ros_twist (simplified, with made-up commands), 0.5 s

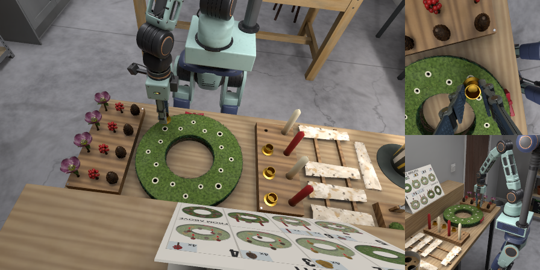R 370 -133 87, 0 0 -100, -100 -4 0, 29. Base. Camera 853 7 716, -56 0 -83, -11 99 7

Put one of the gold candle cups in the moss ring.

twist: {linear: {x: 0.006, y: -0.003, z: -0.054}, angular: {x: 0.00, y: 0.00, z: 0.00}}
gripper: {position: 0.023}
cmd_vel: {linear: {x: 0.000, y: 0.000}, angular: {z: 0.000}}
